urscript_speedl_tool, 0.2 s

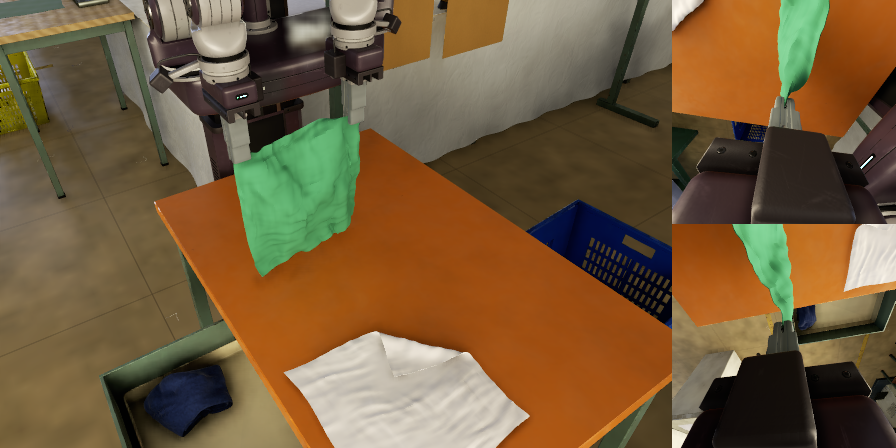R -160 405 697, 0 100 -2, 53 -2 -85, 2. L 18 406 814, 0 100 -1, -54 1 84, 2. Base. Camera 1481, -2 62 79, 100 3 0

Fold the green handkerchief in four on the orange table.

speedl(in_tool([0.000, -0.011, -0.033, 0.00, 0.00, 0.00]), a=5) # right
rq_move(247) # right
speedl(in_tool([-0.001, 0.010, -0.033, 0.00, 0.00, 0.00]), a=5) # left
rq_move(247) # left
set_base([0.000, 0.000, 0.00])
